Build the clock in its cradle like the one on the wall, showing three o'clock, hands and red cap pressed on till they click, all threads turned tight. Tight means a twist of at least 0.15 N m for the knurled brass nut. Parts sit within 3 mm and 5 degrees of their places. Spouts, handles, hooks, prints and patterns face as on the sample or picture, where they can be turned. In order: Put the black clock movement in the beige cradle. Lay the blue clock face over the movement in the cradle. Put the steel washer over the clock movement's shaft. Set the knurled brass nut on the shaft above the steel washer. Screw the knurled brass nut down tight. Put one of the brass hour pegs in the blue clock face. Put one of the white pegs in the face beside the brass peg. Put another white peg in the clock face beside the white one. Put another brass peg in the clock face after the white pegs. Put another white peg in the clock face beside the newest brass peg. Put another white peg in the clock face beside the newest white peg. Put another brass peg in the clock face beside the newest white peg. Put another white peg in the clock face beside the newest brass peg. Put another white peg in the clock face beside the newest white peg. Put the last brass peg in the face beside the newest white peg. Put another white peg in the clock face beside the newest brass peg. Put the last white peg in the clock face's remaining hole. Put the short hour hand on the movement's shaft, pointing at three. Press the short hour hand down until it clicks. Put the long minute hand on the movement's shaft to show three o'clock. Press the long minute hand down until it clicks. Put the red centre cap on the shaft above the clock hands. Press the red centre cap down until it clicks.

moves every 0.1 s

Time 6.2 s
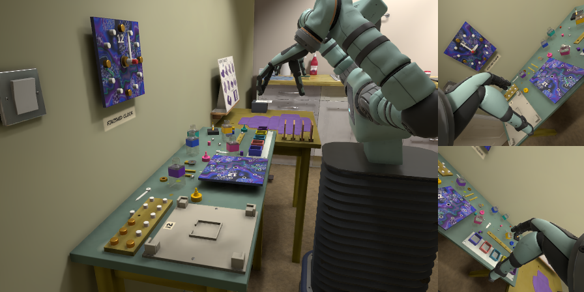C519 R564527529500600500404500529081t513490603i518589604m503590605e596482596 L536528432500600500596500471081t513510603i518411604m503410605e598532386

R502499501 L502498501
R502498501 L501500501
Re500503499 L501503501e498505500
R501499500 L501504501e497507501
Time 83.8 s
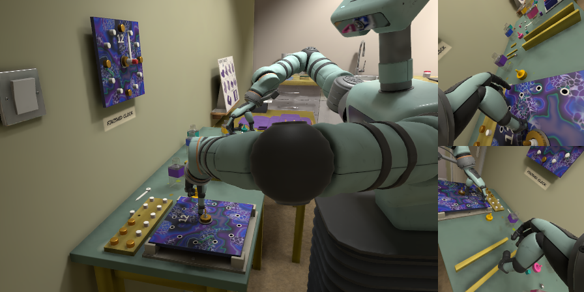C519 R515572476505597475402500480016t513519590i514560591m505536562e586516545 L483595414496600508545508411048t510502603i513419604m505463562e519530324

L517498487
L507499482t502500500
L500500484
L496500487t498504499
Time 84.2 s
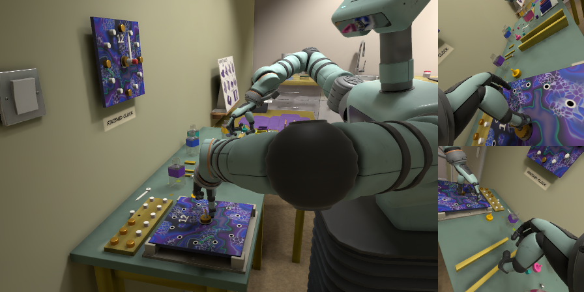C519 R515572476505597475402500480016t513519590i514560591m505536562e586516545 L487594408496600508545509411044t517498604i513419604m505463562e522529318

L493499490t495505499
L491499493t492506499
L489500496
L488500500t489500499
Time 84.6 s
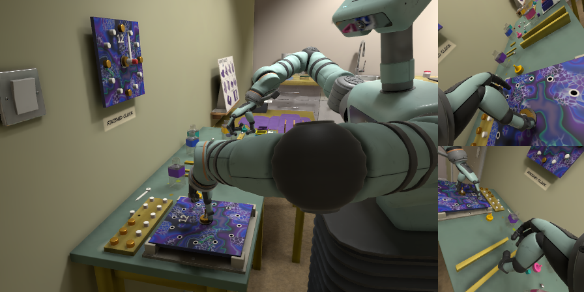C519 R516571476505597475402500480016t513519590i514560591m505536562e586516545 L484594405496600508545509411053t520507603i513419604m505463562e523529317

L487500507t488497500
L487500513t489494500
L495500520t494493500
L506498522t501496501
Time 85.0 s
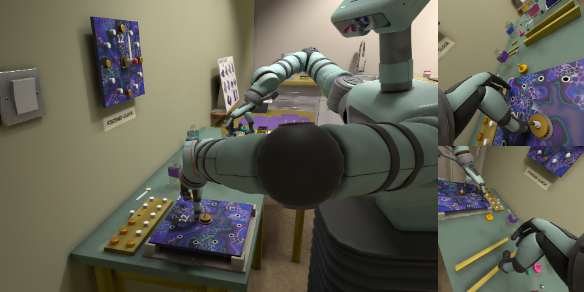C519 R515572476505597475402500480016t513519590i514560591m505536562e586516545 L480595411497600508545508411050t507504603i513419604m505463562e519530322

L518497511t505498501
L524498497e504495494
L517499486t504500500
L507499482
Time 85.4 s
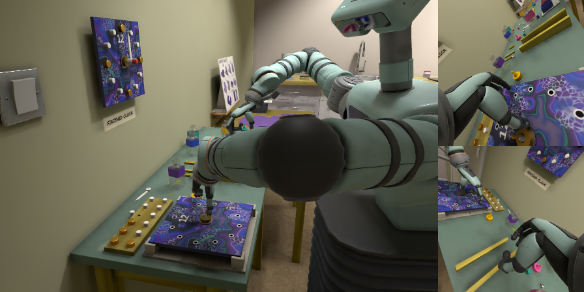C519 R516571476505597475402500480016t513519590i514560591m505536562e586516545 L487594411496600508545509411046t512500604i513419604m505463562e521528321

L500500484
L497500487t498505500
L495500490t495506500
L496500492t492506499
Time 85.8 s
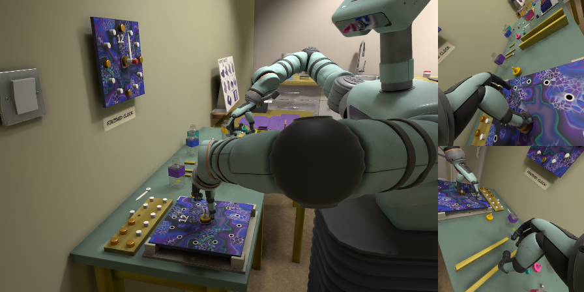C519 R516572476505597475402500480016t513519590i514560591m505536562e586516545 L487594406496600508545509411047t520501604i513419604m505463562e523527317

L500500490t490504499
L503500489t490501499
L504499493t496499500
Lt501498500
